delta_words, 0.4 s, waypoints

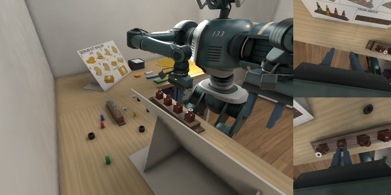R 133 357 601, 0 100 0, -49 0 87, 9. L 294 260 326, -1 100 -1, -49 0 87, 47. Base. Camera 454, -2 49 87, 100 4 0

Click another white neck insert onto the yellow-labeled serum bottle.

R down 14 tipaway 0 open 1 L right 0 tipaway 0 B499500500
